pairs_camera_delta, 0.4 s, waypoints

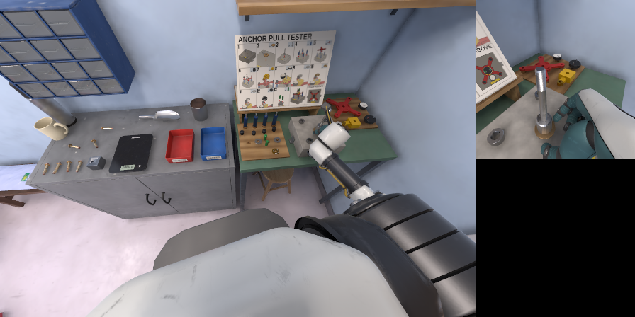R 374 -127 761, -19 -3 98, 94 -31 17, 23, tips 16 21 124, 15 74 125, 6 43 74, -10 40 66, -21 39 60. Base. Camera 1505, 0 -52 -86

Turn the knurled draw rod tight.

position x=+23 y=-32 z=+18 rotation rx=-0.1 ry=+0.0 rz=+0.1 grip=-1 thumb thumb_x=+0 thumb_y=+0 thumb_z=+0 index index_x=+0 index_y=-1 index_z=+0 middle middle_x=+0 middle_y=+0 middle_z=+0 ring ring_x=+0 ring_y=-1 ring_z=+0 little little_x=+0 little_y=+0 little_z=+0 | base forward=+0 left=+0 turn_left=-0.1
